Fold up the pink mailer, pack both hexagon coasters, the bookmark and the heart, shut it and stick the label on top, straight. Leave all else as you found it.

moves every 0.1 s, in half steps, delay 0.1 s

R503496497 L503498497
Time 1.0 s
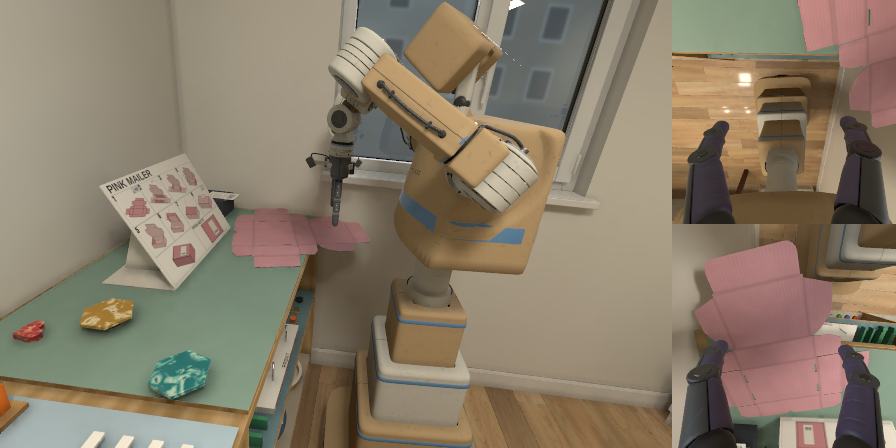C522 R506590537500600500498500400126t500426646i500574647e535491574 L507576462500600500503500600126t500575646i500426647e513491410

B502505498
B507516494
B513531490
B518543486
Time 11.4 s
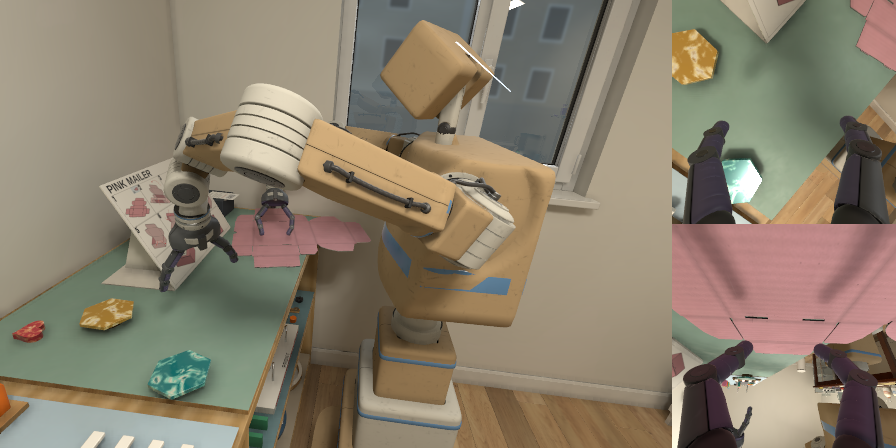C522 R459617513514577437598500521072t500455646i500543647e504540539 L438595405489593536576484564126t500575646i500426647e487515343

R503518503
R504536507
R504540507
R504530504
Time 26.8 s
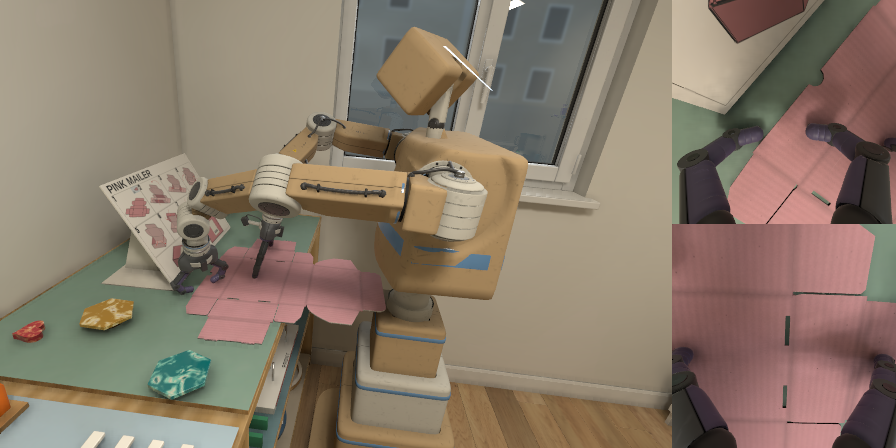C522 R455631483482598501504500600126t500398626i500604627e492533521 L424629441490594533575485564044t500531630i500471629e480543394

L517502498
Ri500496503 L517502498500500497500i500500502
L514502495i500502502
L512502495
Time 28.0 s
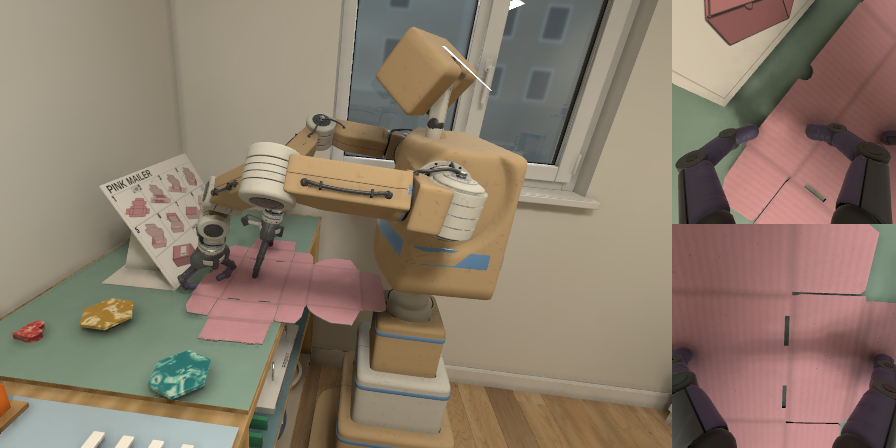C522 R455631483482598501504500600126t500398626i500603628e492533521 L428626441474591533578499563047t500531630i500467633e479535381

L518478499502500538500i500499499
Ri500496503 L516482499501500534500i500496501
L497490500501500510500
Rt500502502 L477498502499500484500
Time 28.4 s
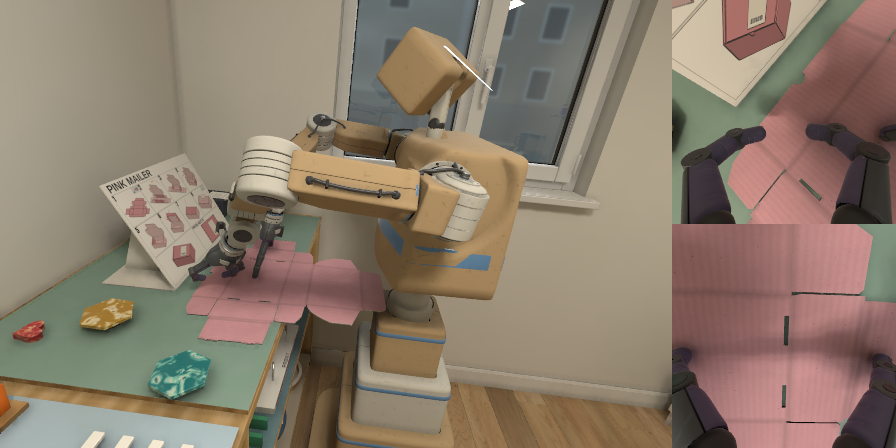C522 R455631483482598502504499600126t500398626i500602629e492533521 L431621441452581534575518564042t500531630i500473630e480532374

L466504501499500469500
L467506500499500463500i500499500
Rt500503502 L477512499499500463500
L486518499499500463500
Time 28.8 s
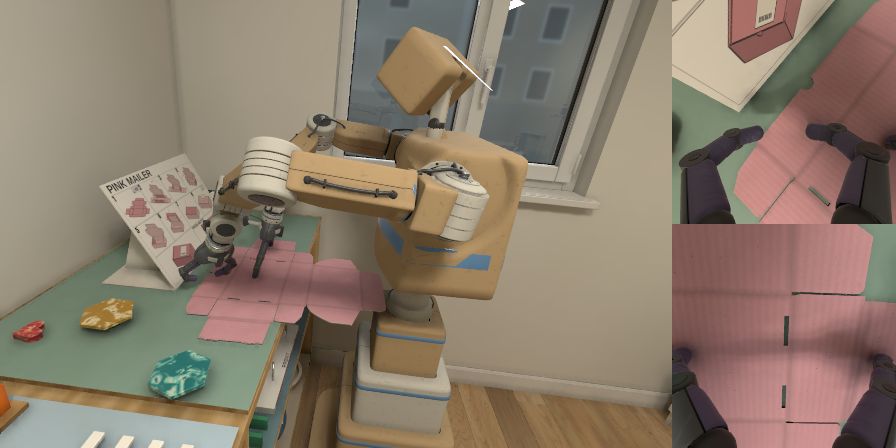C522 R455631483482598501504499600126t500398626i500603628e492533521 L425622441465588534577506564044t500531630i500471631e480534379

L490522498497500464500
L493522498497500467500
L496512501500500479500
hold
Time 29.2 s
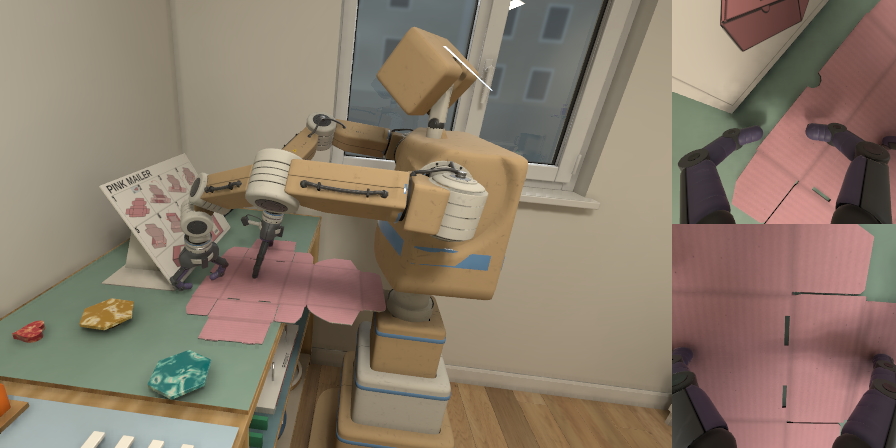C522 R455631483482598501504500600126t500398626i500603628e492533521 L423627441488594533576487564044t500531630i500470631e480541393

L501496499500498500500
Rt500503502
Ri500495504
L503500497
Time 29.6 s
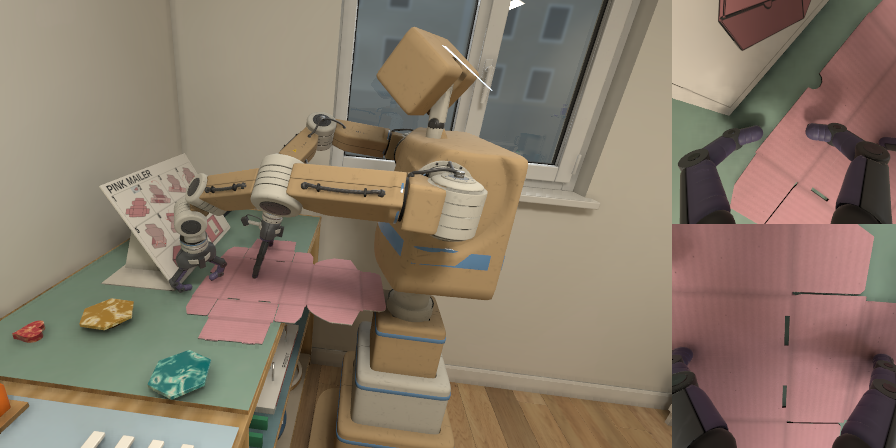C522 R455631483482598501504500600126t500398626i500603628e492533521 L423627441492594533575484564044t500531630i500470631e481543396

L506508497
Ri500494504 L507516496
L513512496
L519506497
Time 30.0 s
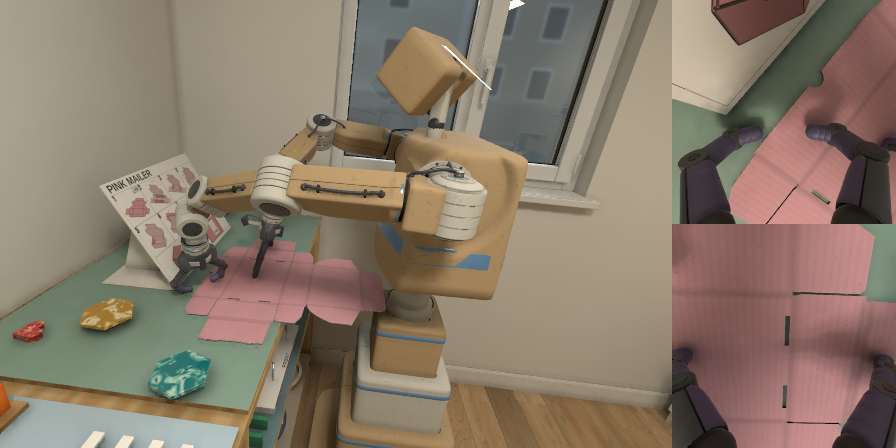C522 R455631483482598501504500600126t500398626i500603628e492533521 L423629441491594533575485564044t500531630i500470630e481544396

Ri500494504 L520504495
L519504497i500500502
L517504498
L517504498
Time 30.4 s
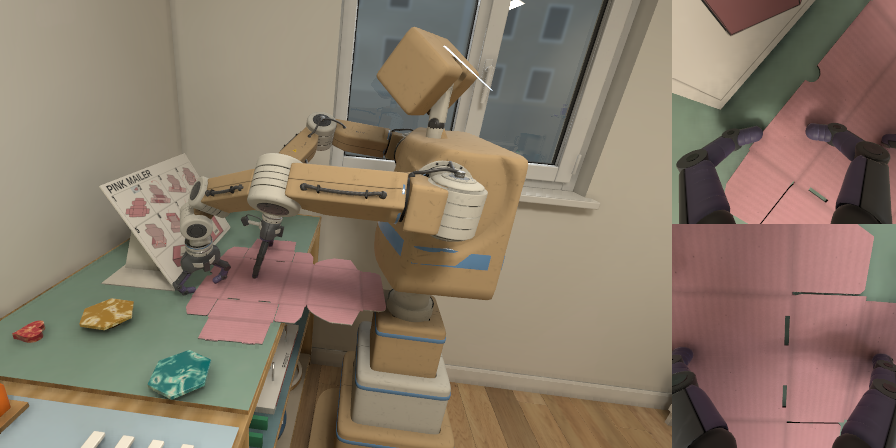C522 R455631483482598501504500600126t500398626i500603628e492533521 L426629441490594533575485564045t500531630i500469629e480542392

L516504496i500502502
L513502496
L512502495i500505501
Ri500494504 L510502493i500506500
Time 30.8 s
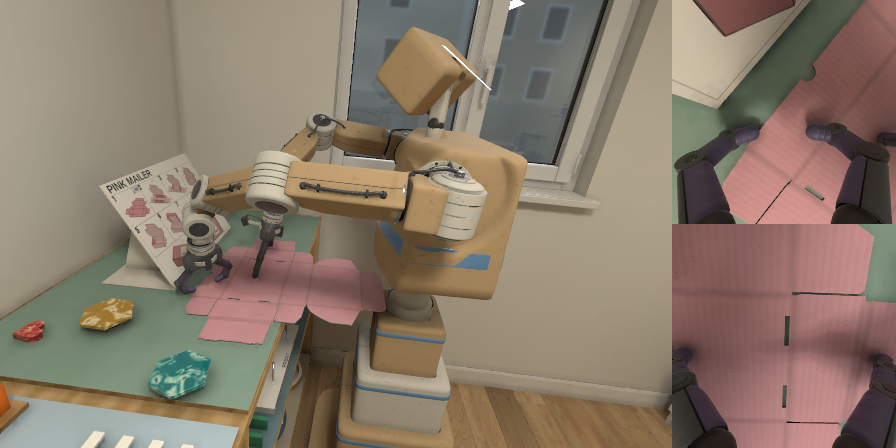C522 R455631483482598501504499600126t500398626i500603628e492533521 L426628441490594533576486564048t500531630i500466631e480541391

Rt500503503 L509502495i500507499
Li500508499
Li500508498
Rt500504503i500494504 Li500509498
Li500509497
Li500510497
Rt500505503 L510502496500498500500i500511496
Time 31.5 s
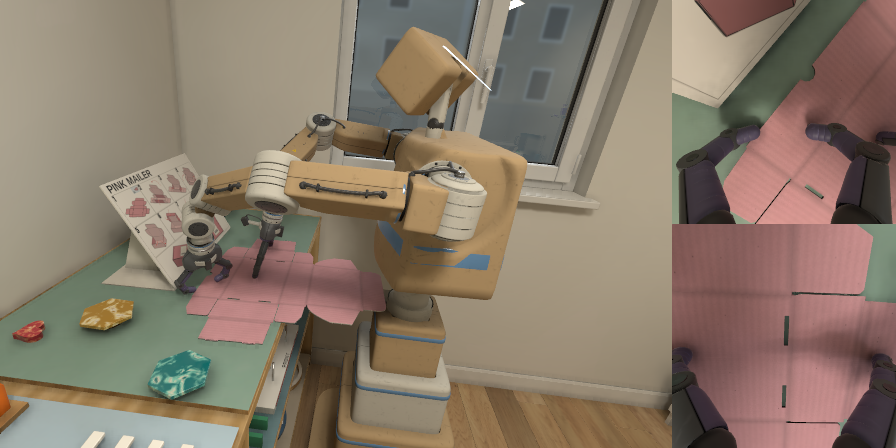C522 R455631483482598501504499600126t500398626i500602629e492533521 L426628441491594533576485564048t500531630i500467632e480541391

L512498495500498508500
L514490495501498518500i500511495
L516482496502498526500i500512495
L519478497501498531500
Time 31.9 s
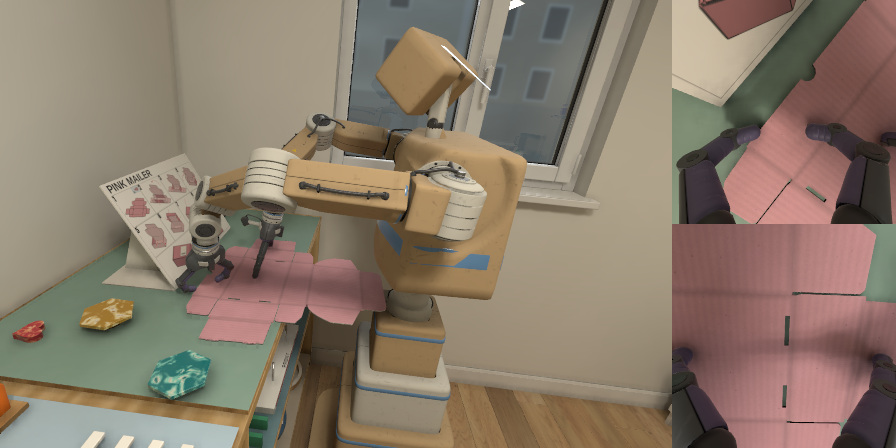C522 R455631483482598501503499600126t500398626i500602628e492533521 L427628441484593533577491564047t500531630i500467632e479539386

L521478497501498534500i500513494
L521476500502498538500i500508496e502494452
Rt500504503i500495504 L518478499504500540500i500496502e502496463
L516482499503500536500i500492503e503500473
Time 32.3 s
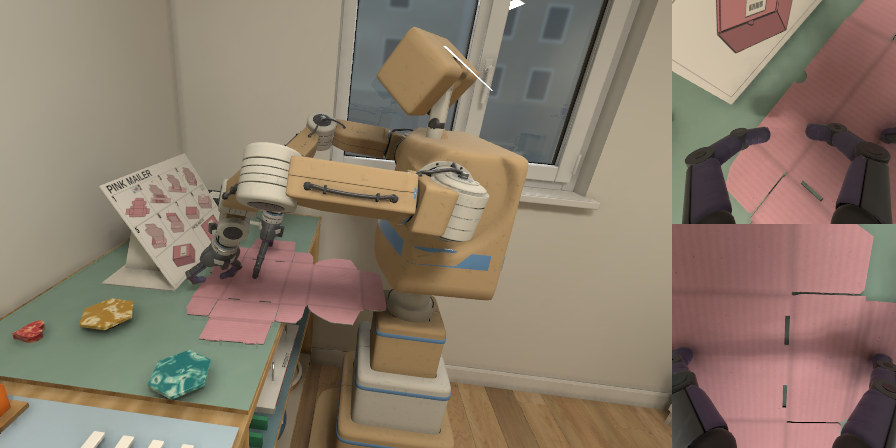C522 R455631483482598501503499600126t500398626i500602628e492533521 L430623440462586533576509564036t500531630i500478627e480535375

L497490500501500510500i500493503
L479500500498500483500
Ri500494505 L466504501497500467500
L469506501500500465500
